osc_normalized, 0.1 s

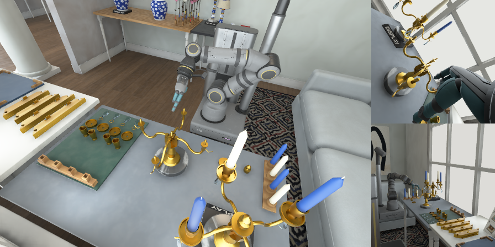R 317 -132 213, 24 -17 -96, 97 11 22, 60, tips 13 -11 103, 13 88 104, 5 36 62. Base. Camera 845 67 656, -69 -20 -70, -34 94 7

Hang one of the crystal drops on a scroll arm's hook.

[0.004, 0.007, 0.000, 0.000, 0.000, 0.000, -0.50, 0.000, 0.000, 0.000, 0.000, 0.000, 0.000, 0.000, 0.000, 0.000, -0.012, -0.023, 0.000]
